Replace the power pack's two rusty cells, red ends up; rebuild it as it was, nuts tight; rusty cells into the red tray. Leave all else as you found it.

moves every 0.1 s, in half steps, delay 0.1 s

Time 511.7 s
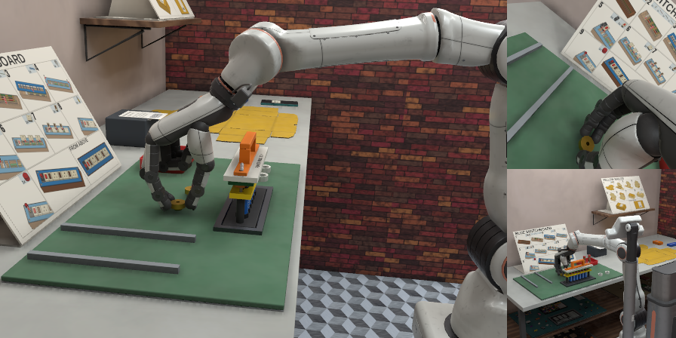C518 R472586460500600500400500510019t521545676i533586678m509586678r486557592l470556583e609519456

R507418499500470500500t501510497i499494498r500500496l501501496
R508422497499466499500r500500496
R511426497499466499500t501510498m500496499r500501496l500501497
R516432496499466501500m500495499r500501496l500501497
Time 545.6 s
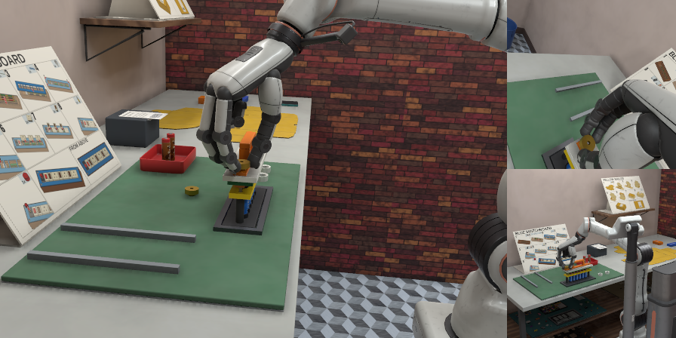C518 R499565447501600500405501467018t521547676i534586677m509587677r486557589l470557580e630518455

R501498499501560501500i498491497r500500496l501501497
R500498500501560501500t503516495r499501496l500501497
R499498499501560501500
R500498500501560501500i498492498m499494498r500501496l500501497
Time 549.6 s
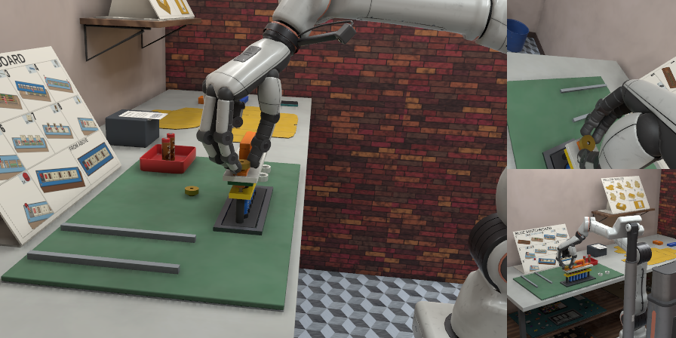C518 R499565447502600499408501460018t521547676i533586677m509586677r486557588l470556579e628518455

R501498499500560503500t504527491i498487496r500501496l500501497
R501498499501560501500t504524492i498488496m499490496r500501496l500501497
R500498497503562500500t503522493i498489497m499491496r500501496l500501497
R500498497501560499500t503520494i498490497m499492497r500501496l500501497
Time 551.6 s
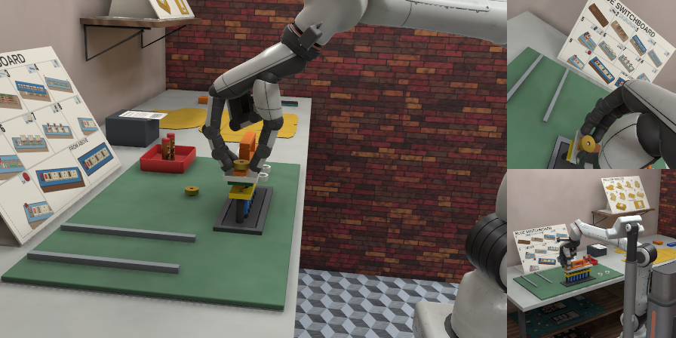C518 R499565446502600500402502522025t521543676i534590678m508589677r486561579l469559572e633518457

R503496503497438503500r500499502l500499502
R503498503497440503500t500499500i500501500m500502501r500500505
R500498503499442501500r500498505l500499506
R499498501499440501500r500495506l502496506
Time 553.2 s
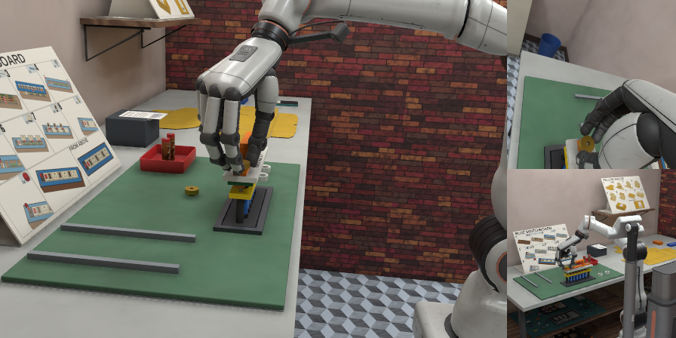C518 R499565447501600500430500429021t521544677i534587678m508587678r486557594l470556585e618518456

R501498499500522500500t501510497i499497499m500497498r500500496l500500497
R500500500500546500500t502517495i499493498m500493497l501500496
R501498499500562500500t503521493i499492497m500492496r500500496l501501496
R501498499499564501500t503523493i498491497m500491496r500500496l501501496
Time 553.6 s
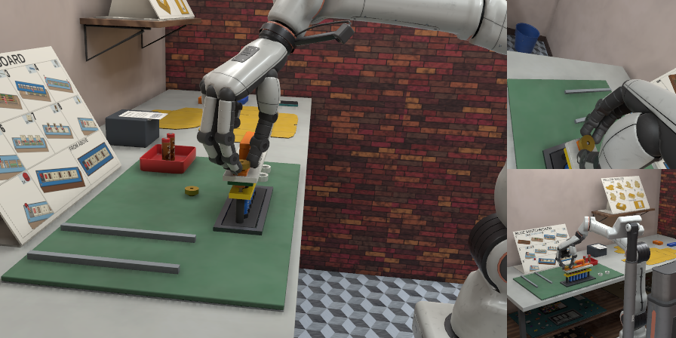C518 R499565447502600499412501453018t521546676i534586677m509586677r486557590l470556581e626518455

R501498499500562503500t503522493r500500496l501501496
R501496499501562501500t503523492i498490497m499490496r499501496l500501497
R500498497501560501500t503523493i499490497r499501496l500501497
R500498497501558501500t503522493m500491497r500501496l500501497
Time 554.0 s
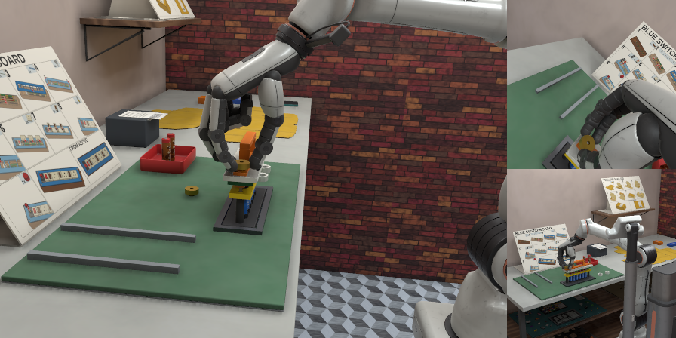C518 R499565447501600498400501497018t521547676i533586677m508585676r486558585l470558576e634518455

R501498499501560501500
R499498499503564500500t504521494i498491498r500501497l500501497
R499498499501570499500t504519494i498492497r499502498
R499498499501570499500t504517495i499493498m499492497r499502498
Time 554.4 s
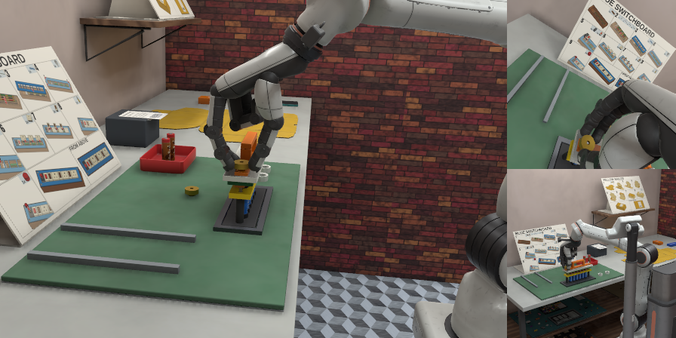C518 R499565446500600498411501545019t519546676i533585677m510587678r486559581l469559573e631518457

R499500501503546500500t505516496i499495499m499492497l500501499
R500500503501518499500t506515496i500497499r500502499
Rt506514496
Rt507513497i500498499m498490496
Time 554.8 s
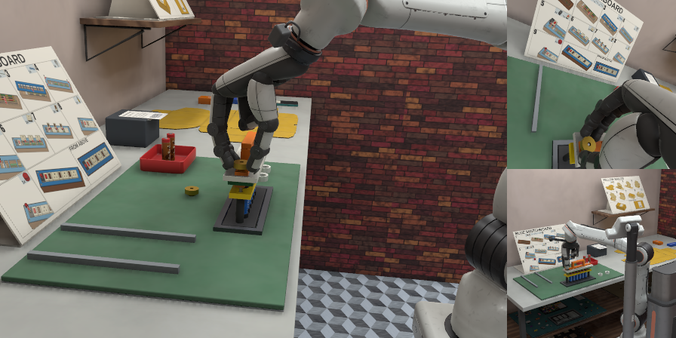C518 R499565446499600499422500562021t519545676i533585677m510590679r486561580l469560572e628518457

Rt505510498i500499500m499492497
R503500503501498499500t501504499i500499500m500497499
R503500503501490499500t496499500i500501500m501500500
R503500503500464497500t496498500i500502500m500502500
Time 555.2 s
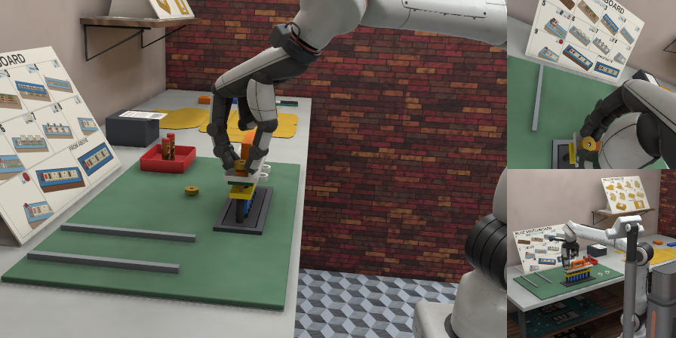C518 R499565446499600500420499559021t522545676i533585677m510590679r486561580l469560572e628518457

R501500504499436499500t497497500i500502500m500503500
R501498504499428501500t499497500i500503500m500504500
R501498501499434501500t499497500
R501498501499438501500t500499500
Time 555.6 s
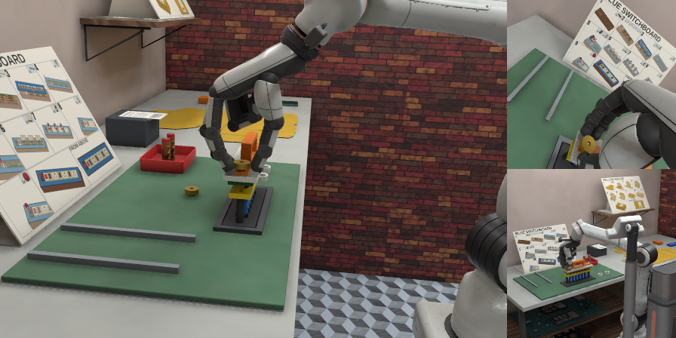C518 R499565446501600500401501515028t519542676i533588677m510594679r486561580l469560572e633518456

R500498503500438503500t501500500i500502501m499499500r500497504l501498505
R500498503500438503500t502500500i500502501m499498499r500498504l500498504
R501498501499440501500r500497509l501497508
R500498503497438500500i500501500r500499506l500499505
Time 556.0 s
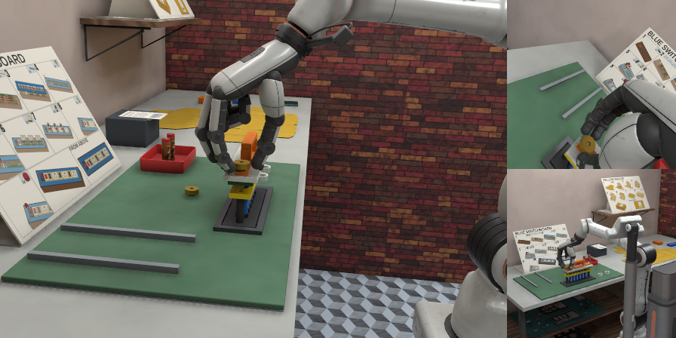C518 R499565446501600501407501463029t521541676i533590678m509592678r486558587l469557579e630518455

R500498503497436500500l500501504
R499500501497434500500i500501500r500500503l500500502
R499500501497444500500r500500503l501500502
R499500501499470499500r500500503
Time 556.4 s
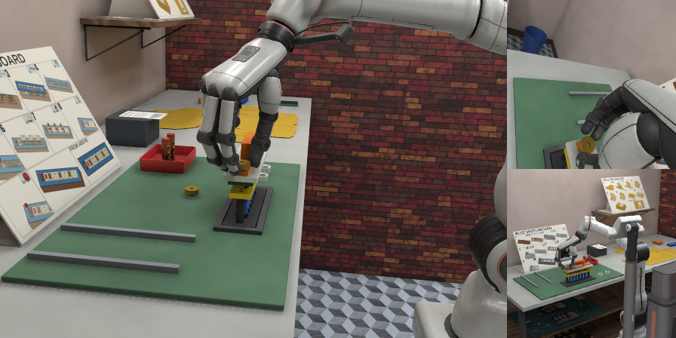C518 R499565447500600500431500428029t521541676i534591678m509592678r486558591l469557582e619518456

R501498501499490499500r500500503l501499502
Rr500499502
hold
R500500500500502500500t500504500i500495500m500495500l500499501
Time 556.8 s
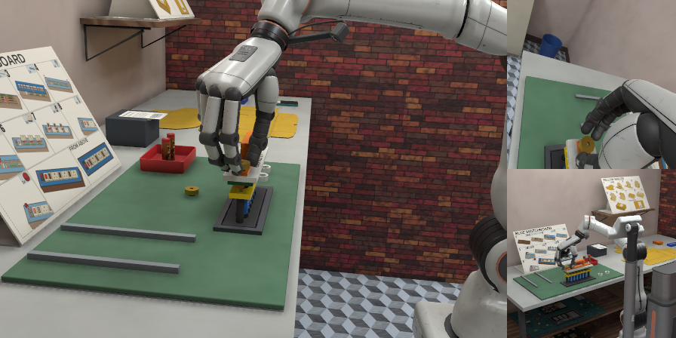C518 R499565447501600500432500426029t521541676i534591678m509592678r486557594l470556584e617518456

R501500501m500494500
R504500501500504500500t500505500
R504500501500506500500t501505499i500498499m499498499l501500500
R501500501500518500500t502512496i499494498m499495497r500501496l501501497
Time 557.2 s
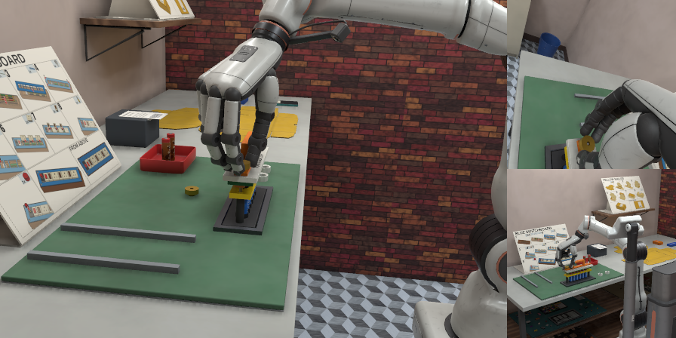C518 R499565447501600500429501430020t521546676i534587678m509587678r486557594l470555584e618518456

R500500500500540500500t503517495i499491497m499492496r500500496l501501496
R501500499500558503500t502515495m500494497r500500496
R501498499500562503500t502516495i498491497r500500496l501501496
R503498500500564503500r500500496
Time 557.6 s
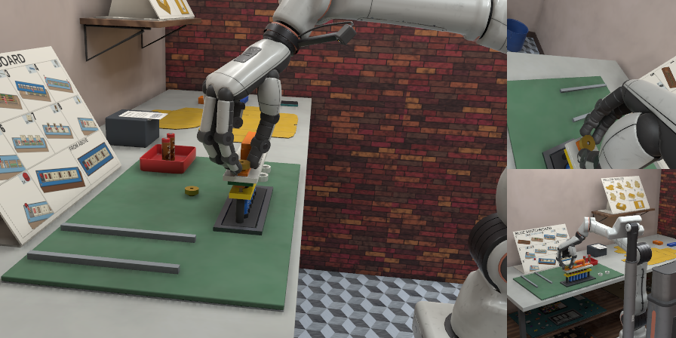C518 R499566447501600499406501466017t521547676i534586677m509585677r486557588l470557579e628518455

R500498500501562501500r500501496l501501497
R500498500501560501500m500494498r499501496l500501497
R500498500501558501500r499501496l500501497
R500498500503560500500r499501496l500501497
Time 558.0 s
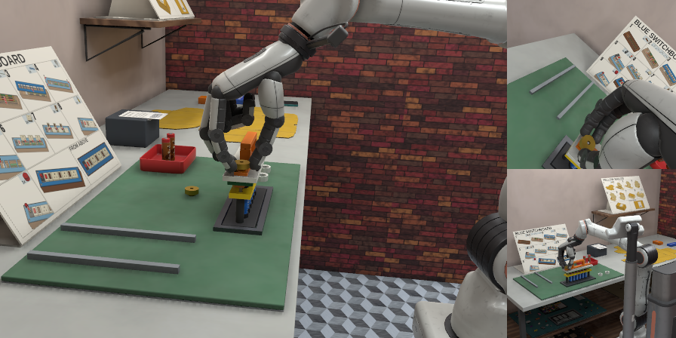C518 R499566447501600499400501505017t521547676i534586678m509585677r486558583l470558576e634519456

R500498500503564500500r500501497l500501497
R500498500501568501500t502515496m500495498r500502498
R499498501501572499500
R499498501501554499500t503514496i499492498m499492497r499502499
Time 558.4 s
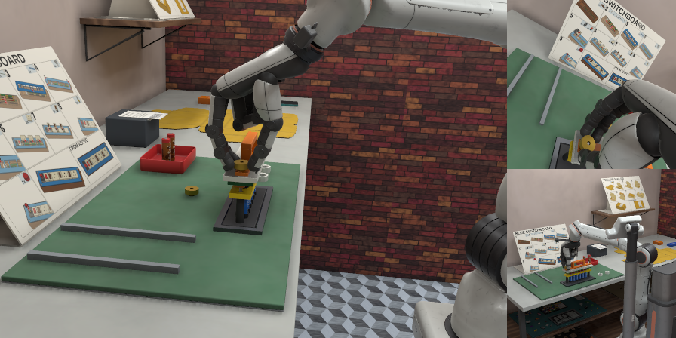C518 R499565446499600499419500558019t519546676i533584677m510589678r486560580l469559573e630518457

R500498503501524499500t504514496i499494498r499502499
Ri499498499
Rt504513496m499491496r500501499
Rt504512497i500499500
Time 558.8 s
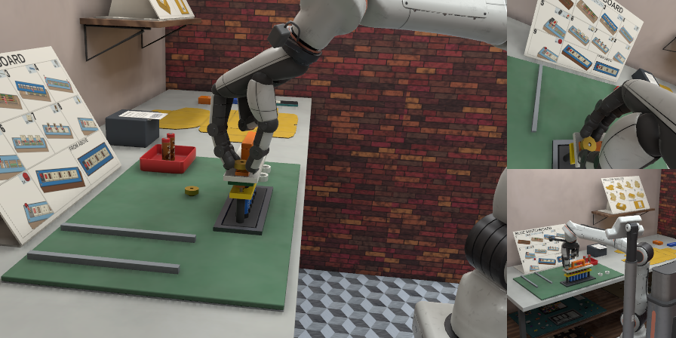C518 R499565446499600499422500562019t520546676i533584677m510590679r486561580l469559572e628518457

R503500506501498499500t501506499i500499500m499496499
R501500504501494499500t499500500i500499500m499500500
R503500503500474497500t499499500i500501500m500501500
R503500503500444497500t499499500m500502500
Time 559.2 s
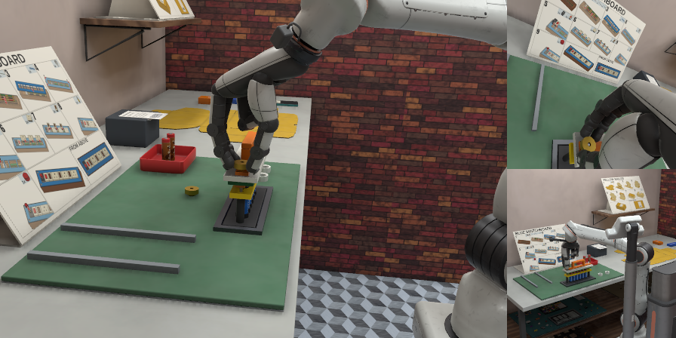C518 R499565446500600500416500555021t520545676i533585677m509590679r486561580l469559572e629518457

R501498504500430500500t499498500i500502500m501503500
R501498504499432501500m500503500
R503498503499436501500t499499499i500501499
R503498503500438503500
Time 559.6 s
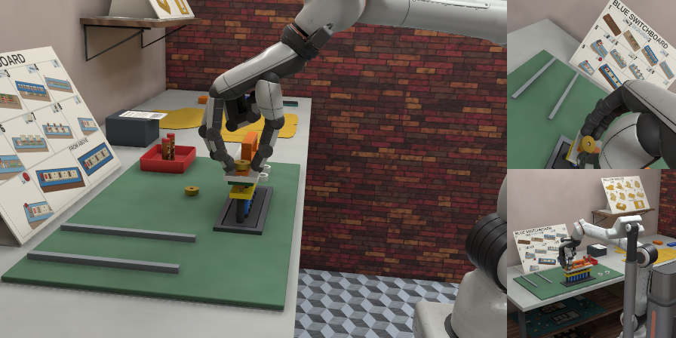C518 R499566447502600500400502507026t519543676i533587677m510593679r486561580l469559572e634518456

R500498503500440503500
R500498503499440501500
R500498503497440500500l499500500
R500498503497438500500t501500501i500501501r500499502l499499502
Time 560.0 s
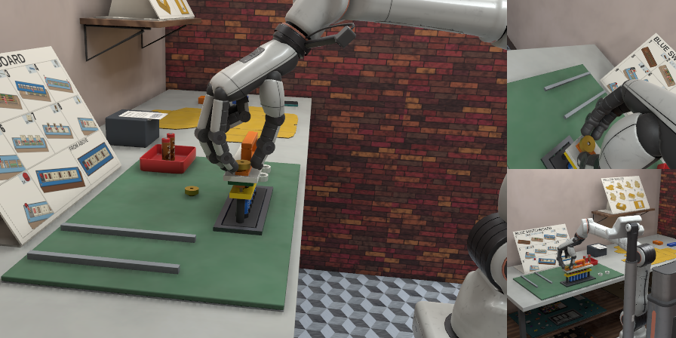C518 R499565447501600501407501462027t519542676i533587676m510594679r486561580l469559572e629518455

R499498501499434501500i500502501m500499500r501498506l499500504
R499498501499434501500l500500503
R500498500497458500500t501500500i500502500r500498506l501501504
R501500501t501499500i500502501r499498506l502498505
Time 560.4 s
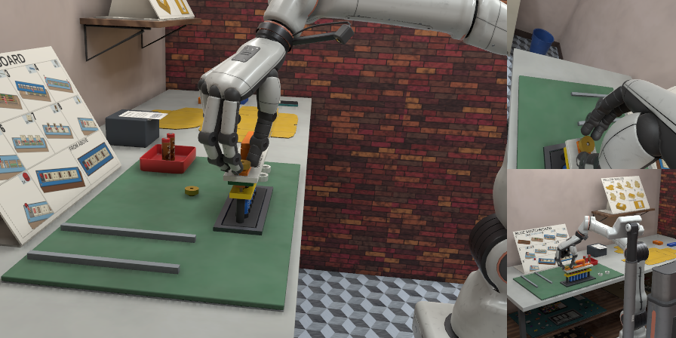C518 R499565447500600500432500427028t520542676i533590677m510593679r486558587l468559577e619518456

R501500501r499498504l502497504
Rm499499499r500500503l501498504
hold
hold
R501500501t501504500i500495500m500495500r500500503l501499503
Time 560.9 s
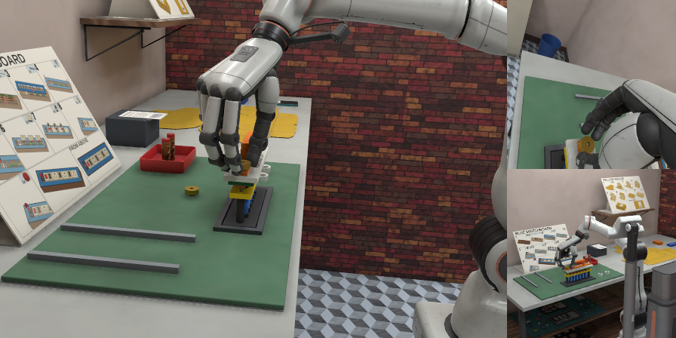C518 R499565447501600500432500427028t521542676i533591678m509592678r486558591l469556582e618518456

R501500501500502500500
R501500501501504499500t500504500m500496500
R503500500500510500500t501507499i500496499m500498499r500500499l500500499
R501500501500532500500t502515495i499492497m500495497r500500496l500500496
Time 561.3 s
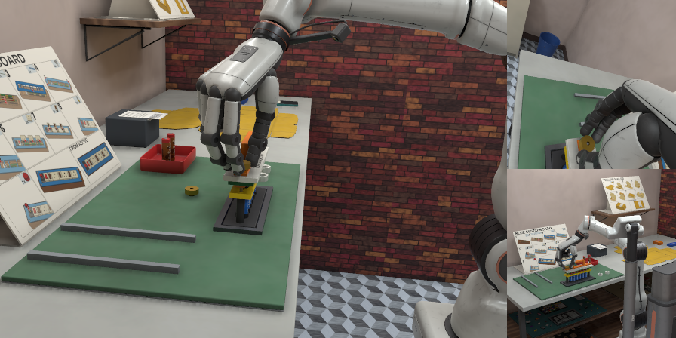C518 R499565447501600500429501430020t521545677i534587678m509587678r486557594l470555585e619518456

R503500500500556500500t502519494i499490496m500493496l501500496
R501498499500564503500t503514496i498492497m500495498r500500496l501501496
R501498499500562503500t503514496i498491497m500494498r500500496l501501496
R500498500501562501500t503516495r500500496
